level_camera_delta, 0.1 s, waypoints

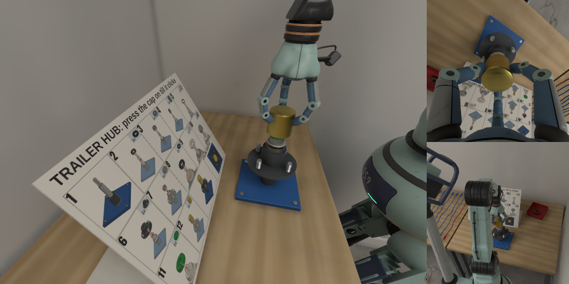R 157 203 407, -1 100 1, -21 0 -98, 48, tips 0 -32 145, 26 16 145, -28 17 146. Base. Camera 418, 0 56 83, 100 -1 0

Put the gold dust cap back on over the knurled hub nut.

R500520500500501500486t500539477i455474464m546471463
